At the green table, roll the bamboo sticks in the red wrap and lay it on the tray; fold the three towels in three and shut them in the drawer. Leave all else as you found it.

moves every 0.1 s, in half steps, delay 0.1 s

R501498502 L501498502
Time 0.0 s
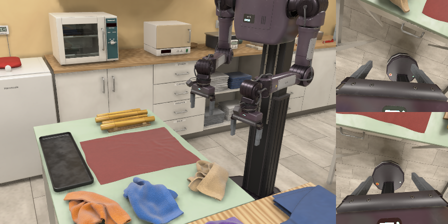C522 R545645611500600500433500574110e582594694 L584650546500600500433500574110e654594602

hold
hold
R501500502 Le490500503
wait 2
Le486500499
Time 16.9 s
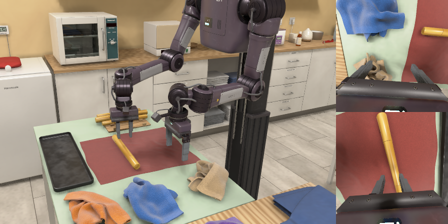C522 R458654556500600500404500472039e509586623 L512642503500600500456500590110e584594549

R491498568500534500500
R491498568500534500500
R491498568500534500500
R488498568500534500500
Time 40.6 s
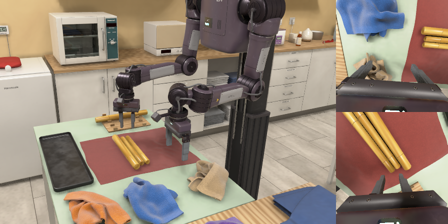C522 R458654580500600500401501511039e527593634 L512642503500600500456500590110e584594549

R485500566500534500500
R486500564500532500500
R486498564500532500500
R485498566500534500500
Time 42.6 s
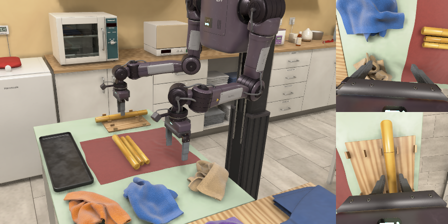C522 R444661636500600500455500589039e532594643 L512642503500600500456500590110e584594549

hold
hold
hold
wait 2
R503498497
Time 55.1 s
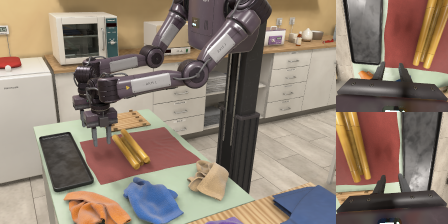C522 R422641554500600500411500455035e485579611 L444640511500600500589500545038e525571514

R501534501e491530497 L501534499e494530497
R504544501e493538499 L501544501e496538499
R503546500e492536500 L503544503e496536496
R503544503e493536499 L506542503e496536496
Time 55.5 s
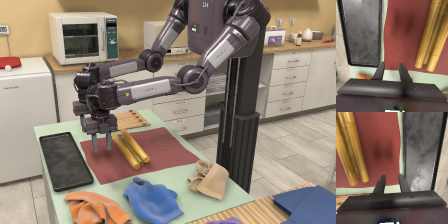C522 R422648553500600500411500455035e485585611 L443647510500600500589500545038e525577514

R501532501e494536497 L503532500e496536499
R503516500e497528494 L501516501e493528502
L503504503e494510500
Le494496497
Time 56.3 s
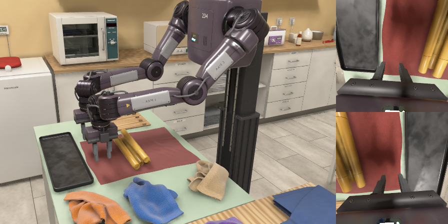C522 R422656553500600500411500455035e485594611 L443655511500600500589500545038e525586514

R499532501 L499534501
R499540501 L497540500
R499538501500502500500 L497538500
R499526501 L501528501500502500500
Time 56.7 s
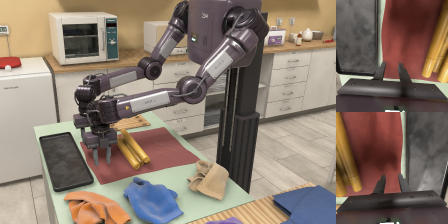C522 R421662553500600500411500455035e483593612 L442661511500600500589500545035e524585513

R501514501 L501516501
R504510501 L503510503
R504510501 L504510501
R503506503
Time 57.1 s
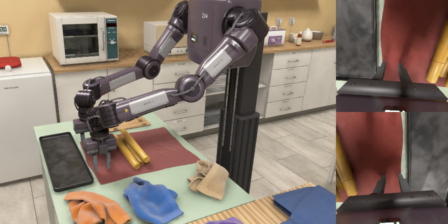C522 R421667553500600500410500456035e481592613 L442667511500600500590500545035e523584513

R501500501
hold
hold
hold
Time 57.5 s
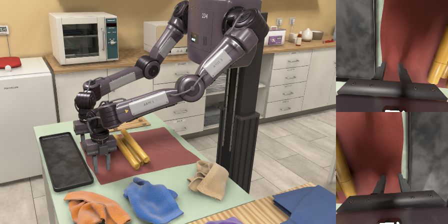C522 R421668554500600500410500456035e481592613 L442668511500600500590500545035e523584513

hold
L506498503
R504496498
L506496503
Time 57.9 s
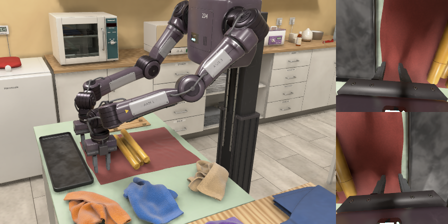C522 R421668553500600500410500455035e481592613 L442668511500600500590500545035e523584513

hold
hold
R503498503
R503500503 L503500500
R503504503 L503502500
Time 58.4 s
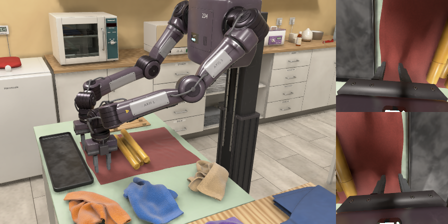C522 R421668553500600500410500455035e481592612 L443668511500600500590500545035e523585513

R503504500 L504502501
hold
L504500501
R503498503
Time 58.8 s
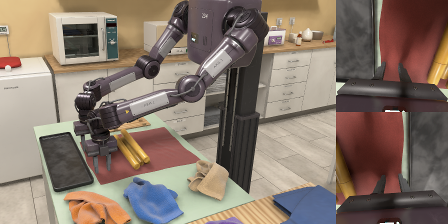C522 R421669553500600500410500456035e481591612 L443668511500600500589500545035e523585513

hold
hold
R503500500 L503500503
R503502500 L504502501
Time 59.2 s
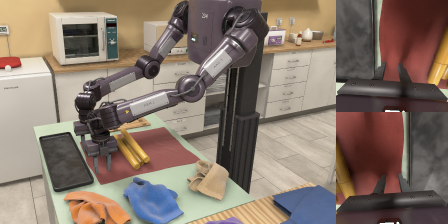C522 R421669553500600500410500455035e481592613 L442669511500600500589500545035e523584513

L503500500
R504500501
hold
R503500503 L504498501
R503500503500500500497 L504498501500500500497
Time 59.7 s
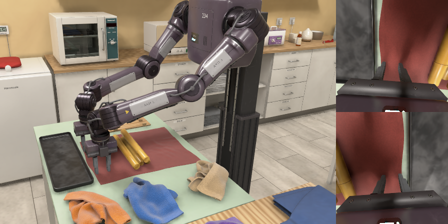C522 R421669553500600500410500456035e481591612 L442669511500600500590500545035e523584513

R506502503 L507500501500500500496
R507502504
R509502505500500500497 L510500504500500500497
R511502505 L511500505
R513502507501500499497 L511500505500500500497
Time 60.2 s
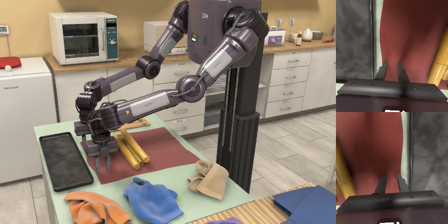C522 R421669553500600500410500455030e481592613 L443669511500600500590500545028e524585513

R513502507 L511500505
R513502507500500500497 L513500504500500500497
R510502507 L511500505
R509502505501500499497 L509500503500500500497
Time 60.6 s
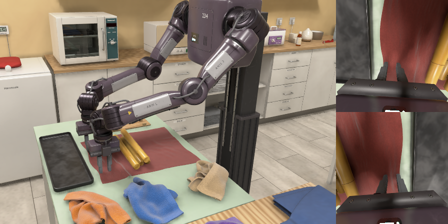C522 R423669554500600500410500455024e483594614 L445669512500600500590500545023e526587513

hold
R504502501500500500497 L503500500500500500497
hold
R503502503500500500497 L504500501500500500497
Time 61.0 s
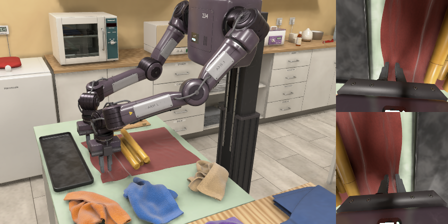C522 R424669555500600500410500455018e483594614 L445669512500600500590500544017e526588513

hold
R503502503501500499497 L503500500500500500497
hold
R504502504500500500497 L503500500500500500497
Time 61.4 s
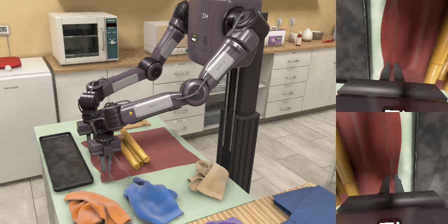C522 R424669555500600500410500455012e483594614 L445669512500600500590500544011e526588513

hold
R504502501500500500497 L504500501500500500497
hold
R503502503501500499497 L504500498
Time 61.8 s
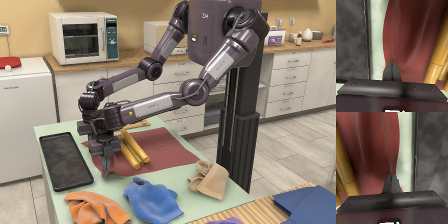C522 R424669555500600500410500455002e484594615 L445669512500600500590501544002e526588513

hold
hold
R503502503500500500508 L503500500500500500496
R506498503500500500504 L504496501
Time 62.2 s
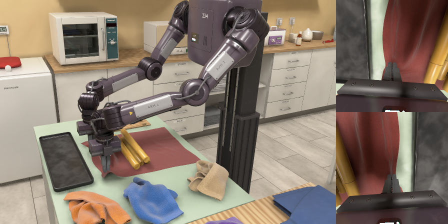C522 R424669555500600500410500455002e483594614 L445669512499600500590501544002e527588513

R509490505 L507486501
R511472505499500504500 L511470503499500501504
R519454507497500509500 L517454508496500507500
R526444511493500513500 L526444514493500513500
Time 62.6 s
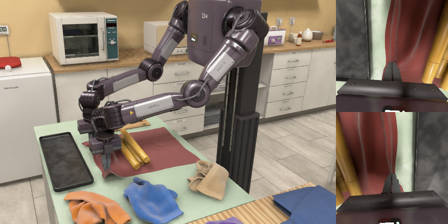C522 R425667555499600499411499455002e486596616 L446666513499600500590501544001e528589513

R529438514492500517500 L530438515492500517500
R533440518492500520500 L534440516489500520500
R539448520489500523500 L539446518489500523500
R542458523488500524500 L543456522488500524500
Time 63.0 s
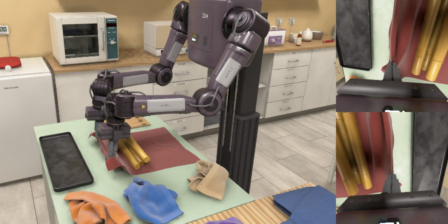C522 R431654558486599494412485456002e497603622 L452654515486599493588515544002e540599516

R546464524486500526500 L547464523486500526500
R547474526486500529500 L549474524485500527500
R551484524486500529500 L552482527486500529500
R550494523486498526500 L549492527488500527500
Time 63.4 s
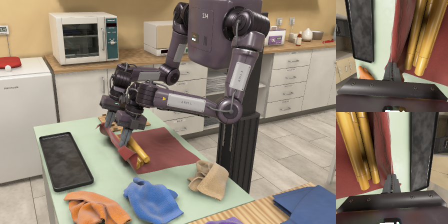C522 R440646563466593484417463459002e504606643 L462646520467593483583537541002e559603509

R543502519488498521500e432428618 L540502522489502523500
R534506516489498520500e431424584 L533506518492502520500
R530510515491500519500e432428554 L530508515493500519500
R526512516490500516500e436438527 L529512513492500517500
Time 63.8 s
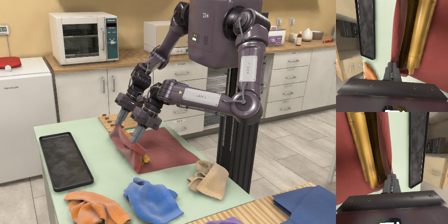C522 R450645567451584476425445462002e490592669 L471645526451584476575555537002e566589484

R523512516492500514500e444450504 L527514512492500514500
R523512514492500514500e454468487 L526514511493500513500
R524516512492502517500e460484470 L526516514493500516500
R521518512492502517500e465496456 L524520512490500516500
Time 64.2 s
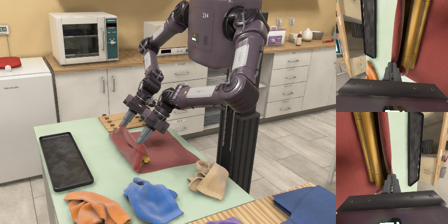C522 R455648570442576470432435466002e478581671 L476648528441576471568565534002e554574474

R519516512492500517500e473502453 L523520505490500516500
R514516511493500516500 L520516505492500514500
R513512510495502514500 L516512504492500512500
R513508507493502513500 L517516508495500509500e450488538
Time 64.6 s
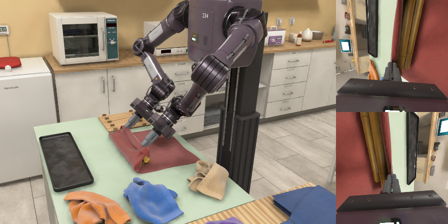C522 R459652572433566466441425470002e472581662 L480651530432566467559575530002e532561479

R514508505495500511500 L517514505495500509500e453484538
R510506504495500509500 L511504500495498509500e464486529
R506502503
hold
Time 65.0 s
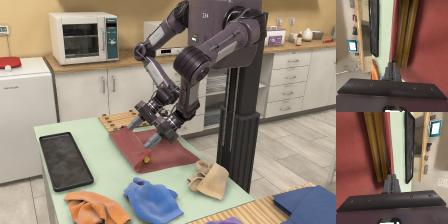C522 R461654573428559464447419473002e474585658 L482654531428559464553581526002e521557488

L504500498500500500500
R503498500501502501500
hold
hold
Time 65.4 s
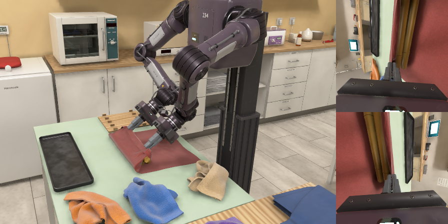C522 R461654573428559464447419474002e474585657 L483654531428559464553581526002e521557488

hold
hold
L501498499
R500500500 L500500497
hold
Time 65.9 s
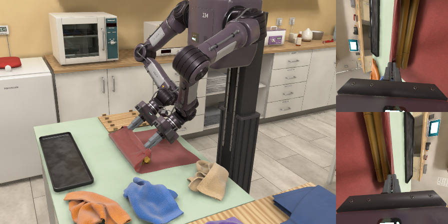C522 R461654573427559464447419474002e475586657 L482654531428559464553581526002e521557488

hold
hold
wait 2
R504500501500500500520e507504510 L504500501500500500520
Re512508514
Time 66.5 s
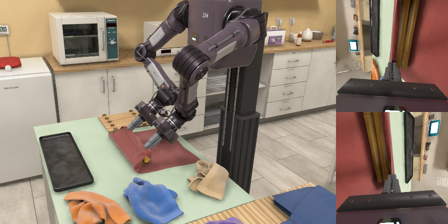C522 R461654573427559464447419474002e474585657 L482654531428559464553581526002e521557488

R504498501 L504500501
R504498501
L503500500
hold
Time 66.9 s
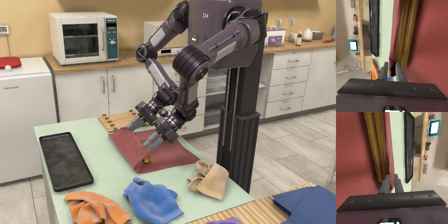C522 R461654573428559464447419474019e476587659 L483654531428559464553581526022e521557488

hold
hold
R511496505 L511496505
R520494511e513508510 L521494509
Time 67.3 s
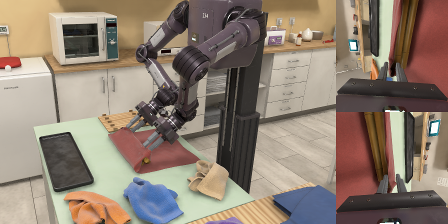C522 R461654574427559464447419474022e476587659 L483654531428559464553581526022e521557488

R526494511e520510514 L526492511
R527490512e521510512 L526490514
R536476515e533516520 L533478518
R541468517e555522538 L539468518e508504491
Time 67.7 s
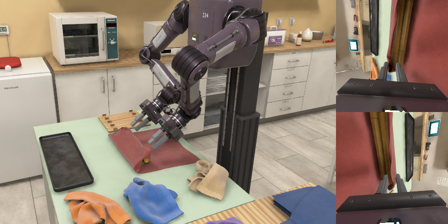C522 R467652576428559464447419474022e480589661 L488652534428559464553581526022e520558489

R527476512e546516533 L527474512
R510490507
R500498500
hold
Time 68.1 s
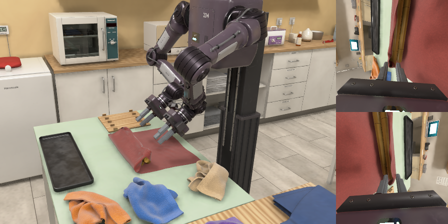C522 R471648579427559464447419474022e489592667 L493648536428559464553581526022e521558488

hold
hold
hold
R503498494501500499500
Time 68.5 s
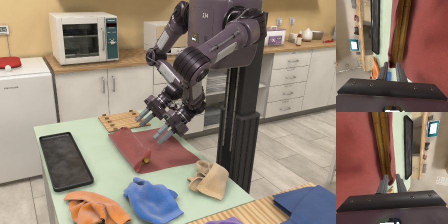C522 R471648578427559464447419474022e489592667 L492648536428559464553581526022e521558488

R498498482e501506493
R494496469503500494500e505510491
R491494461504498493500e508512486
R488490455505498491500e509516481
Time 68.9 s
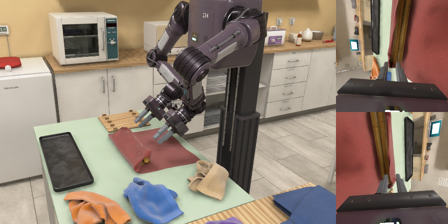C522 R470648574429562465445421472022e489593665 L492648536428559464553581526022e521558488

R485488449505500489500e512518476
R480486448508500486500e516520471
R476482450510500484500e521522470
R472478454511500483500e522522468 L503500500
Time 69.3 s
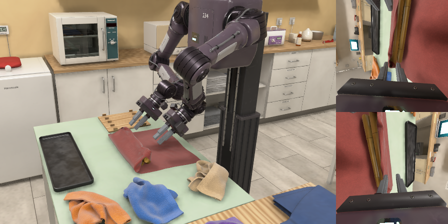C522 R465645562436570469438428468022e492598660 L492648536428559464553581526022e521558487

R468478464511500480500e525522468
R465476475511500480500e528522468
R467478488512502479500e532520467
R469480501512502476500e535518467
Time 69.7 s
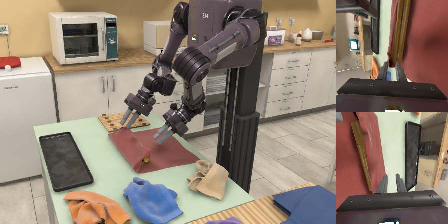C522 R457641555447581475428442462022e497602652 L493648536428559464553581526022e521558487

R472484512512500476500
R476488522511500477500
R482492527509502476500
R485496530509502476500
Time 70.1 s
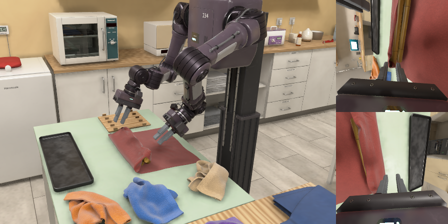C522 R451638558463592484419460458022e504606646 L493648536428559464553581526022e521558488

R489498531508500480500e525508477
R494500530507500484500e524508484
R498500528505500486500
R499500521504500490500
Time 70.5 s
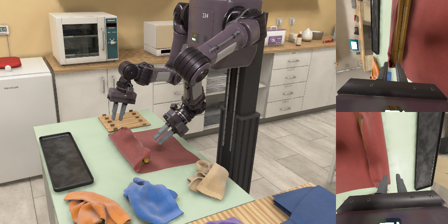C522 R449638565478597489413475457022e510608641 L493648536428559464553581526022e521558488

R500500511503500494500
hold
hold
hold
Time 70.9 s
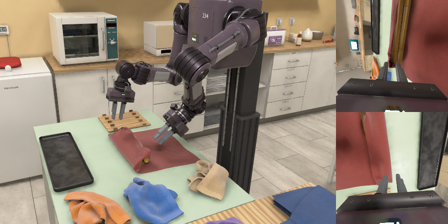C522 R449638567482598491413480456022e511608640 L493648536428559464553581526022e521558487

L503498506501500499500
L505500515504498496500
L506500525507498493500
L504496534510498487500e533526479
L499490538512498484500
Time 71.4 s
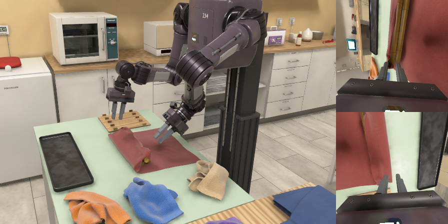C522 R449638567482598491413480456022e511608640 L493648539430562465555578529022e524561486

L494484533514498486500
L486478520514498488500
L479472502513498490500
L473468479510500493500e584526470
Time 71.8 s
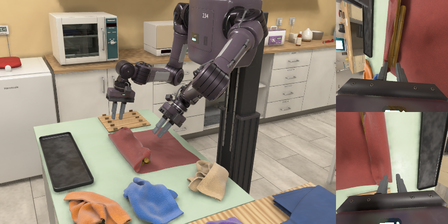C522 R449638567482598491413479456022e510608640 L491645545439573470563568538022e537570480

L471466458
L472464443500500500500
L477466434494500500500
L483470434492500503500e559500487
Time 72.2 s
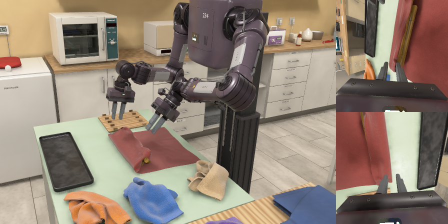C522 R449638567482598491413479456022e511608640 L485638537442577473565564541022e557575474

L487474444492500503500e546498492
L493480458493500502500e534500494
L497488477e518498495
L500496492e504500498
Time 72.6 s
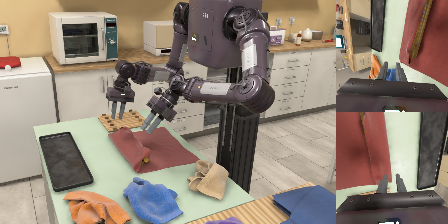C522 R449638567482598491413479456022e511608640 L482633524441575469565566537022e568575471

L500498500499500501500e499502501
hold
hold
hold
